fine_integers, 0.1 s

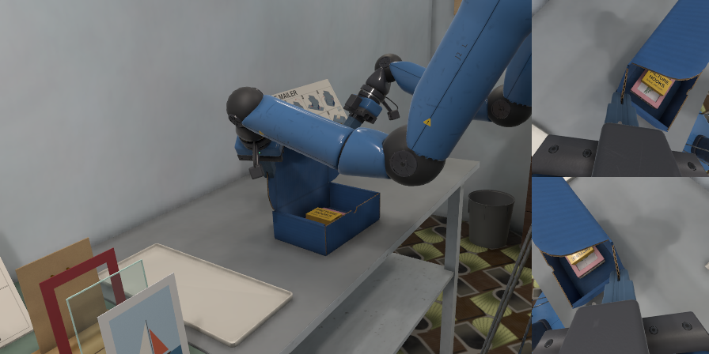R 590 -152 193, 34 53 -78, 86 -50 3, 2. L 605 143 194, 28 -56 -78, -91 -41 -3, 2. Base. Camera -58 918 535, 62 -71 -33, -77 -63 -8
59000,-15213,19318,-23353,-13610,-8500,167,60505,14261,19359,22481,-14638,8168,170,0,0,0

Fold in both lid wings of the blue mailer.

57788,-14329,19172,-25709,-10129,-9566,0,59154,13496,19113,24956,-11291,9271,0,-18,-2,-1
